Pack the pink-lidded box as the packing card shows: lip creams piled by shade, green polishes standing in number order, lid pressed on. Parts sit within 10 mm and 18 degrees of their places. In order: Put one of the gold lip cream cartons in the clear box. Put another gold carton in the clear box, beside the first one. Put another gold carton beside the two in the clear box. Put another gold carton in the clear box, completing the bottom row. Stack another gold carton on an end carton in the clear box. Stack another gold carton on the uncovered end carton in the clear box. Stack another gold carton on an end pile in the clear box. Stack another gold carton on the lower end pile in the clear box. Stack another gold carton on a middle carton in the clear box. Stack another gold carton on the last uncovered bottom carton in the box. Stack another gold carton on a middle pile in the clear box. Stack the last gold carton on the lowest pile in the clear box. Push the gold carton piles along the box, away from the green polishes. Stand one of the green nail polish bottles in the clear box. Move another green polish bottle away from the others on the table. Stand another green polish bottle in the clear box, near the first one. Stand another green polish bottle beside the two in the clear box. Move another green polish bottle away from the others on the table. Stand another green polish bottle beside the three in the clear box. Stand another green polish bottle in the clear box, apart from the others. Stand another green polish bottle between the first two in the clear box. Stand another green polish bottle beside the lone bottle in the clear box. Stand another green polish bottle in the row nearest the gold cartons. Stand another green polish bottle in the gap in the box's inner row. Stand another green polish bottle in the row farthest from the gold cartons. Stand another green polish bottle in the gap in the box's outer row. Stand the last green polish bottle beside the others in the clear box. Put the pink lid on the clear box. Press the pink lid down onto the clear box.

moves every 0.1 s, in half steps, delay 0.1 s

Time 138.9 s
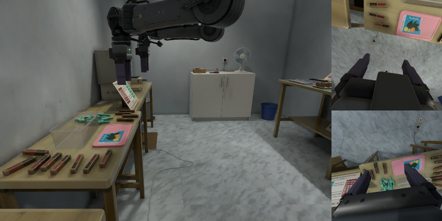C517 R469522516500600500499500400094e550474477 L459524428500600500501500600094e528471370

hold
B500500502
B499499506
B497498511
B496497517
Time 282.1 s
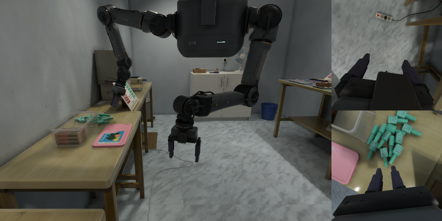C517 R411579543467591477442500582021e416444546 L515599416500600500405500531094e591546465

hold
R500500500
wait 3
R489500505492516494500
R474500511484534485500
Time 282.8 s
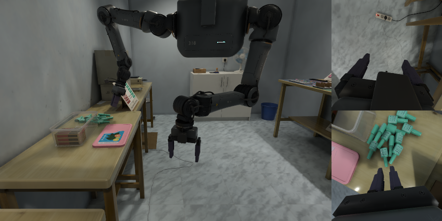C517 R411579543467591477442500581020e416444546 L515599416500600500405500531094e591546465

R458500515478552477500
R445500520474568470500
R438500524470580462500
R435500527469588458500
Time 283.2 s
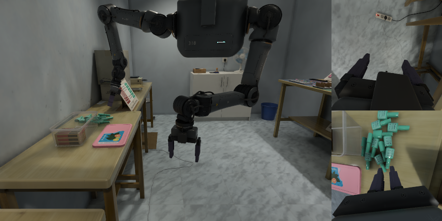C517 R404579546471592474471518594020e417443546 L515599416500600500405500531094e591546465

R432500525470592456500
R431500528474594453500
R431500528476594453500
R432500525480590452500e501540520
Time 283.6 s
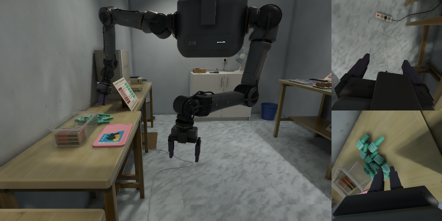C517 R387579552484593467552536578020e417446549 L515599416500600500405500531094e591546465

R440500523485580456500
R450500521488570462500
R461500516490556469500
R473500509495536481500
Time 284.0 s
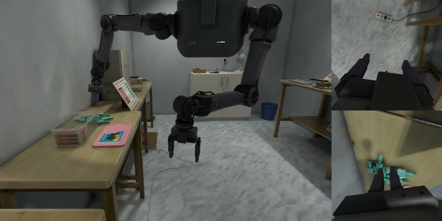C517 R374579558494592462595518527020e417456552 L514599416500600500405500531094e591546465

R477498508500520492500e494532485
R481498507499516494500e482552463
R489500505498516490500e484568463
R496502501497516488500e492566477
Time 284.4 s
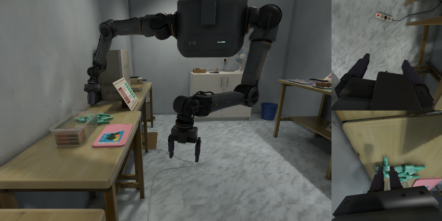C517 R368579560495592461599508506020e415465549 L515599416500600500405500531094e591546465

R496502501496514491500
R496502501497510495500
R498502500499506496500
hold
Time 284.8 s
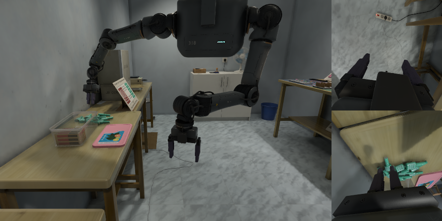C517 R367579560498592460600501497020e414477546 L515599416500600500405500531094e591546465

hold
hold
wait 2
R500512498504500499500
R499528494508498500500e497474495
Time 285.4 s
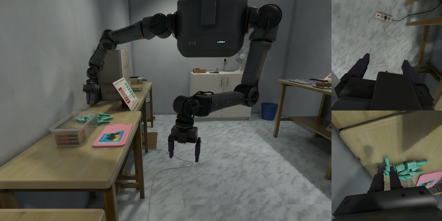C517 R367579560498591460600500495020e415478546 L515599416500600500405500531094e591546465

R499544486513496501500
R501550481516494500500
R502546483512496499500
R501538487508498498500
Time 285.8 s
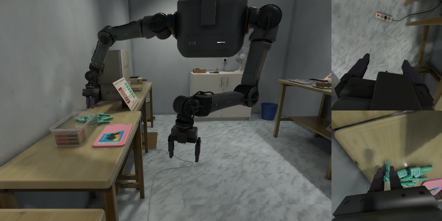C517 R367588558499595468600501498020e413471545 L515599416500600500405500531094e591546465

R498536492e500530494
R498532492e503530497
R501524498
R499514496
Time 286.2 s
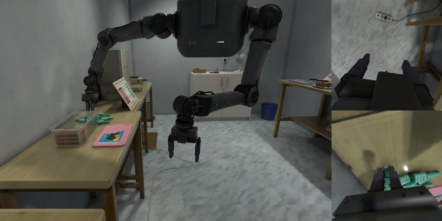C517 R367596555500596471600500499020e414476544 L514599416500600500405500531094e591546465

R497506497
R500502500
hold
hold
hold
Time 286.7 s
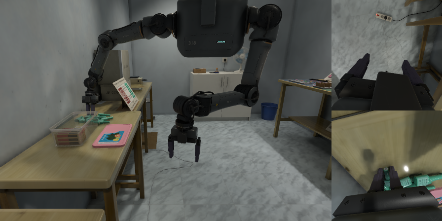C517 R367598555500596471600500499020e414478544 L515599416500600500405500531094e591546465

hold
R500500500500500500497
R500500500500500500496
hold
hold
R500500500500500500497
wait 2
